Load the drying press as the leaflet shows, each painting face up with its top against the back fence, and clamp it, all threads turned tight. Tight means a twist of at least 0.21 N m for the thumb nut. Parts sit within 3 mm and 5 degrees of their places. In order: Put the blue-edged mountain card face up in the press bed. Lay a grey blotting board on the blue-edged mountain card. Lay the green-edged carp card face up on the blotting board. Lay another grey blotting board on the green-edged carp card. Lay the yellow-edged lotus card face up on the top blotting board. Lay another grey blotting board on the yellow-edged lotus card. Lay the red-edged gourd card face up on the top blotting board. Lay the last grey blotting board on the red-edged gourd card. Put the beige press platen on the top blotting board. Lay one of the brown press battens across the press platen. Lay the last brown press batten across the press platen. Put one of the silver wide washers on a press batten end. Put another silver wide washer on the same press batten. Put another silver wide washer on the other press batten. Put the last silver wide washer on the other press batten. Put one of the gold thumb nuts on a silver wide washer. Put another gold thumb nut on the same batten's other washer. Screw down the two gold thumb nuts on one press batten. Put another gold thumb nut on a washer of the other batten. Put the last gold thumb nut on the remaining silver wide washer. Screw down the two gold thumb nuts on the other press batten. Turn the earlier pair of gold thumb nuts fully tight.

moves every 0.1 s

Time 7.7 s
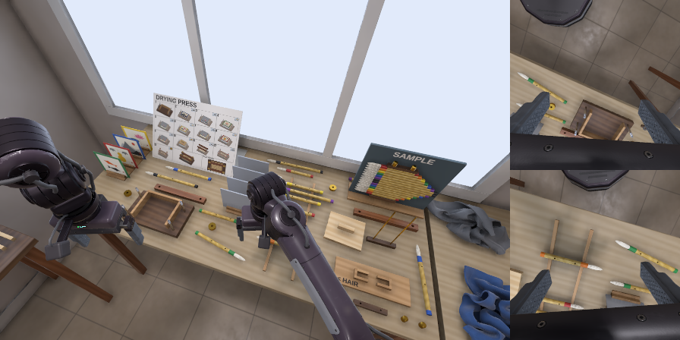C549 R506660329500600500400500496110e550624251 L421632311500600500400500496110e381523261 E498549

R501499499 L501499499
B501502499
B503506498
B505512496
B508518493
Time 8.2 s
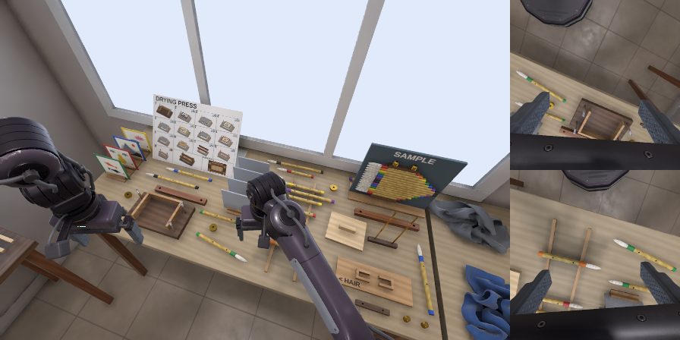C549 R505660329500600500400500496110e549624251 L420631311500600500400500496110e381523261 E498549

B512523490
B514528489
B516534487
B518539485
B521542483
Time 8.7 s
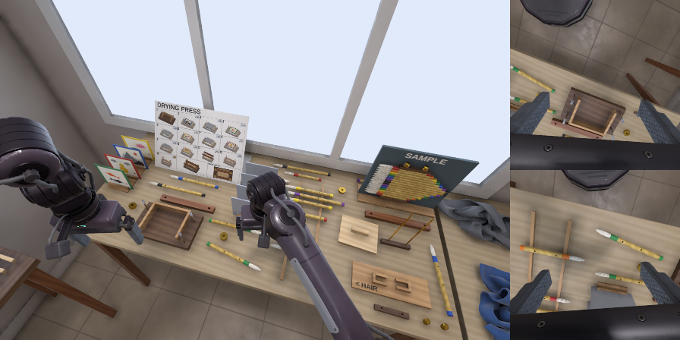C549 R506660329500600500400500496110e549624251 L420631311500600500400500496110e381523261 E498549

B523546482
B524549481
B525552480
B527554479
B528556478
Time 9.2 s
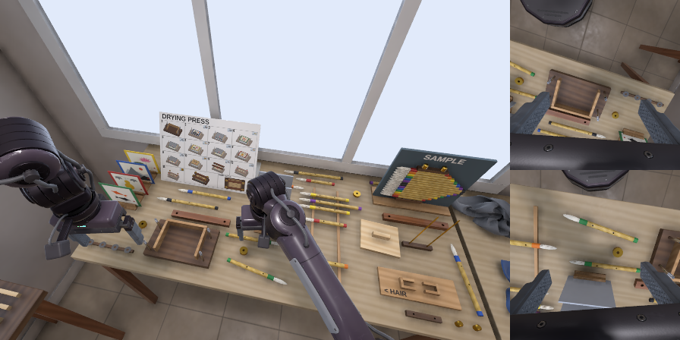C549 R506660329500600500400500496110e552624250 L420632311500600500400500496110e384523259 E498549

B528557477
B528558477
B528558477
B528557478
B528556478
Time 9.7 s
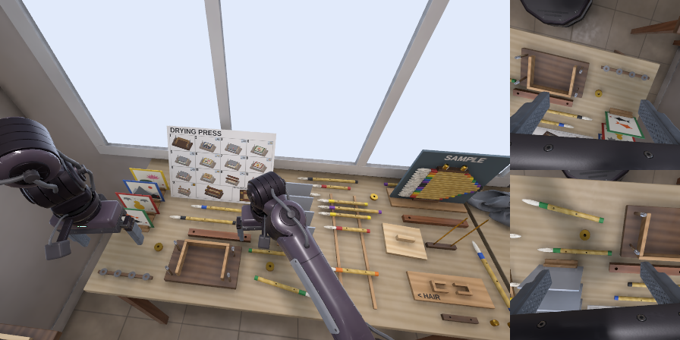C549 R506660329500600500400500496110e553624250 L421632311500600500400500496110e385523259 E498549

B527554479
R502500499 B525552479
B524548480
B523545482
B521542484
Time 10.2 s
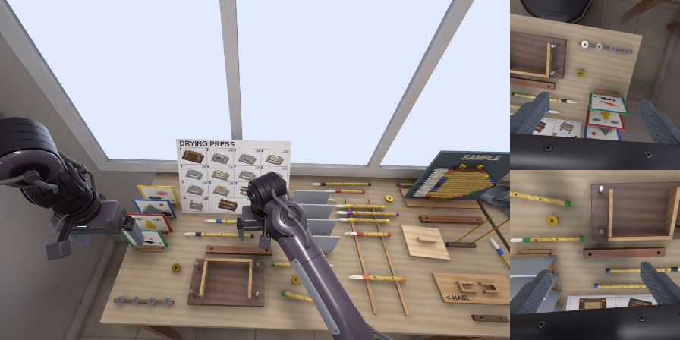C549 R507660328500600500400500496110e552624250 L421632311500600500400500496110e384523259 E498549

B518538485
B515533487
B513528489
B511522491
B508517493
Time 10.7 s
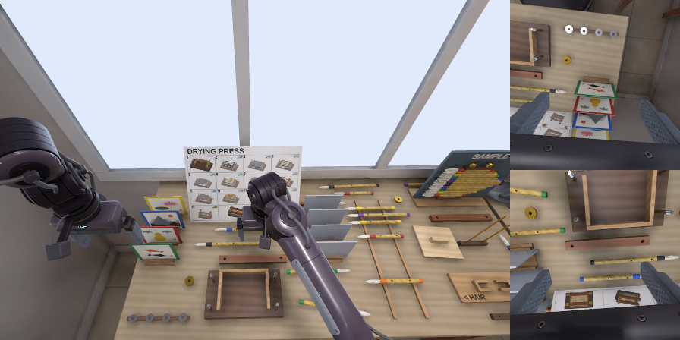C549 R507660328500600500400500496110e552624250 L421632311500600500400500496110e383523260 E498549

B505512496
B503506498
hold
hold
hold
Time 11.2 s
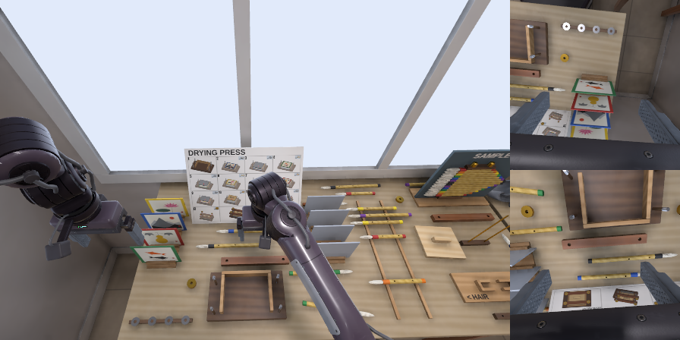C549 R506660328500600500400500496110e550624250 L421631311500600500400500496110e381523261 E498549

hold
hold
E498502
E485516
E468534
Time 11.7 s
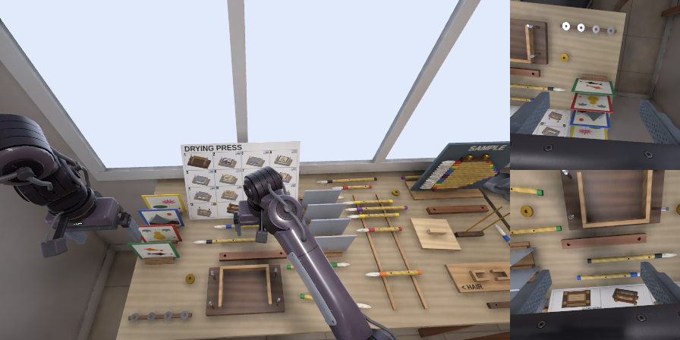C551 R503660329500600500400500492110e549624253 L418631309500600500400500492110e381522258 E496551

E460542
E468533
hold
hold
hold
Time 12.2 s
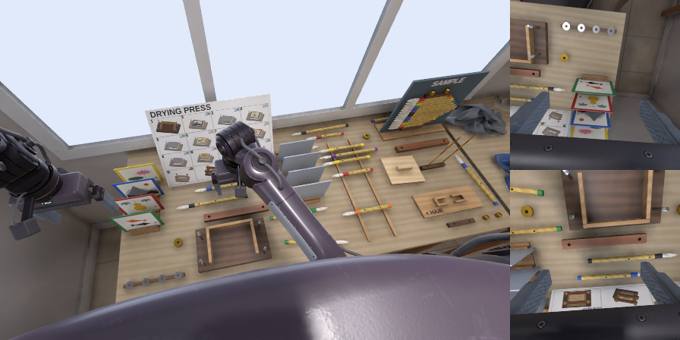C559 R490657331500600500402500479110e546621261 L409629299500600500402500479110e378520244 E488559

hold
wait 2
R499498505504497501460 L496498499500502500460
R495495513509494502460 L488497499501505499460
R488490524517488503460 L477496498502510497460
R482484532525481504500 L466496497503515495460
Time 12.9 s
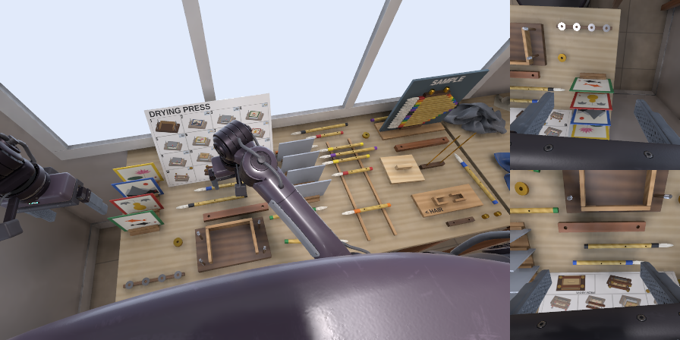C559 R487655337497599514405501469105e548621264 L402628299503600501401503488092e376522238 E488559

R476478536531474504460 L460499495506522492460
R472474533534471503460 L461502492509527490460
R474476523530473502460 L471506492511527490472
R479480513525476502473 L484509494512525492500e497527475
R481482508523477501500 L490510496513525493500e500509485
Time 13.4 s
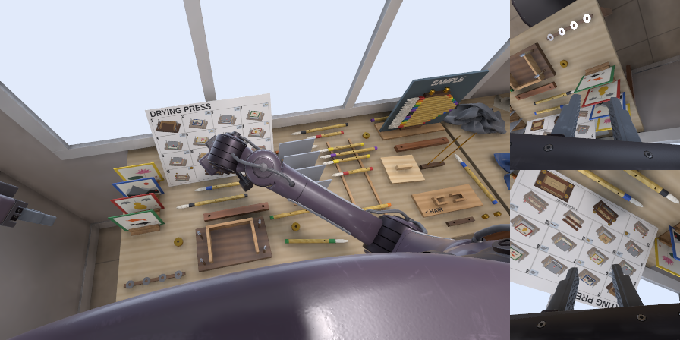C559 R473643352474577558429525434035e569614282 L385631297524596513408518535035e372538218 E488559

R481481501526474500500 L496514498517530492500e501499493
R482481494529470500500e531467533 L502520500522536491500e500505498
R487484486527471499500 L509522504525536493500
R490487480524474499500 L514521507525534495500
R495490475524474499500 L520520512528536497500e502566498
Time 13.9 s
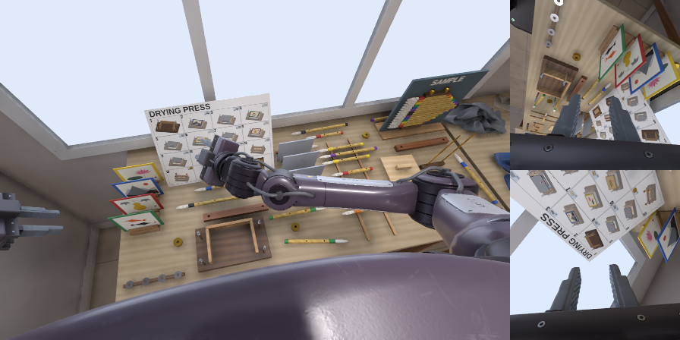C559 R463634347441546566467562428035e584599296 L386641299550583526451502587035e371547215 E488559

R501493469525473499500 L527519516531538498500e506566508
R509494464525473499500 L532516522533539500500
R517495461523474500500 L534514524535539502500
R524496459522476502500 L533511526536538504500
R529495457521478503500 L529507526536537505500
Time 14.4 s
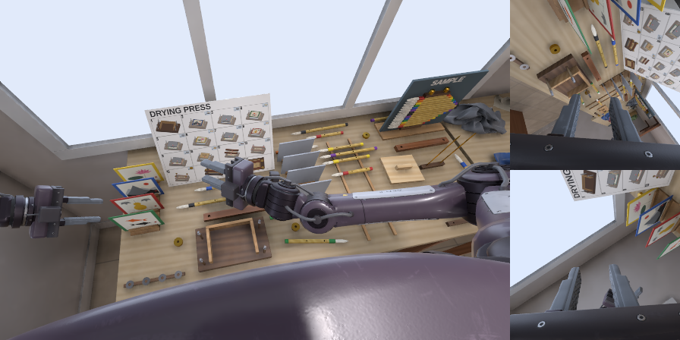C559 R470632328413520544498590456035e601590293 L402651312571565529519444581035e375575226 E488559

R533493457519480504500 L525503525536536507500
R536491458517482505500e527475487 L522500525537536508500
R539488460516485506500e525474486 L517497526537536509500
R540485463515487507500 L513493527537535510500
R539483465514489507500 L507489527537535511500
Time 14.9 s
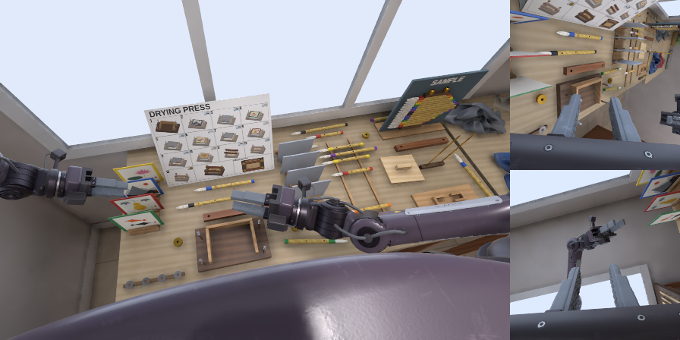C559 R490626306402501518498599487035e616576283 L413651327578559519561420499035e380578248 E488559

R538481467513492508500 L502486527537535512500
R532482473510494508500 L495482526535534513500
R523486480508496506500 L490479525533533514500
R514490487505497504500 L486475526532532514500e512467536
R507495493502498503500 L482472526530532514500e513458531
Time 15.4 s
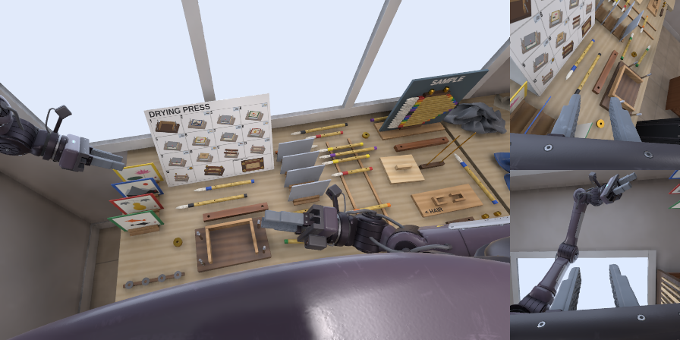C559 R505618293401487507487599505035e623565275 L409641342572569511547464420035e385565269 E488559

R503498497 L481472522526527513500e509461522
L484477514518520510500e508470513
L490485506511512507500e504482508
L496492502505505503500e503491504
L499498499501501501500
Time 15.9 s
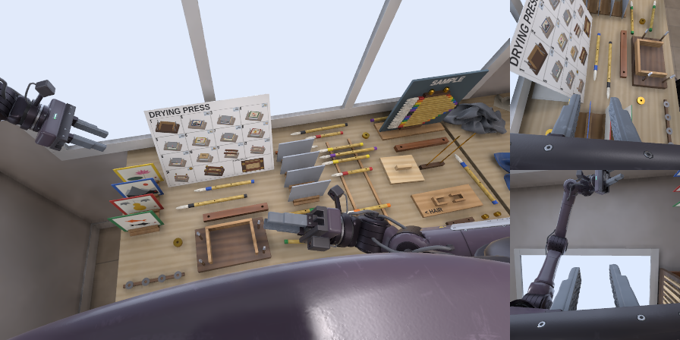C559 R506618293401485506486599505035e623565275 L401630350563577511521497402035e387550274 E488559

hold
hold
L501500498
hold
hold
hold
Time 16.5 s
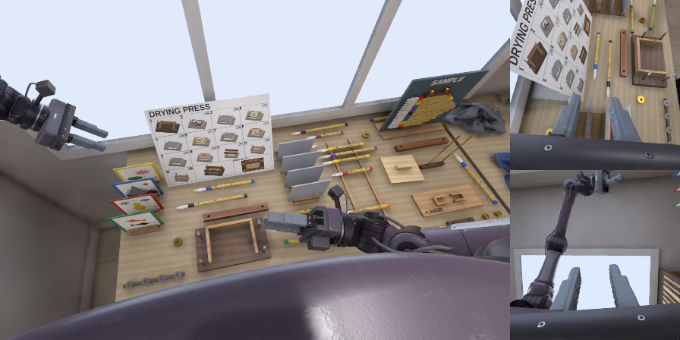C559 R506618293401485506486599505035e623565275 L401630350563577511521497402035e388550274 E488559

R501499497 L502499496
hold
hold
hold
hold
R500501499 L501500498
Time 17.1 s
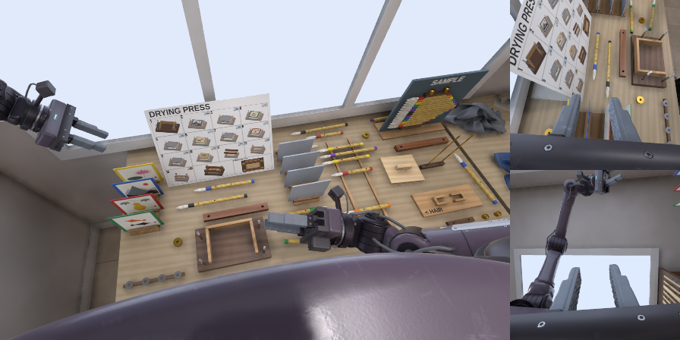C559 R506618292401486507486599505035e624565275 L401630350563577511521497402035e387550274 E488559

R500506499e499507502 L501504498e503506503
R501511499e500513501 L501511498e503513503
R500516499e500518501 L501516498e503518503
R500521498e499521502 L501520499e503520504
R501524499e498523503 L500523499e504522505
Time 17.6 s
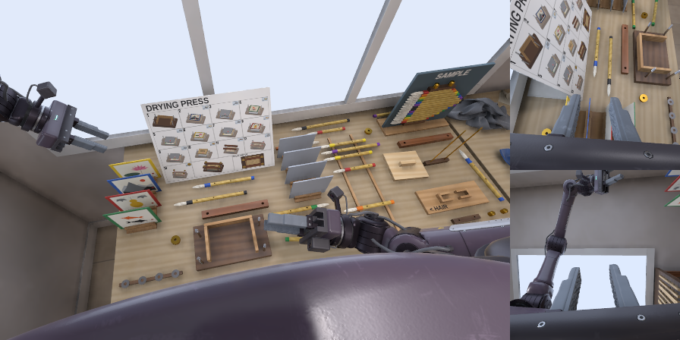C559 R506619292401486506486599505035e623565275 L402631350563577511521497402035e387549274 E488559

R500521499e499522502 L501521498e504522504
R500519499e499520501 L501519498e503520503
R501517498e500518501 L501517498e503518503
R501516498e500518500 L501516498e503518503
R500518499e500519501 L501517498e503519503
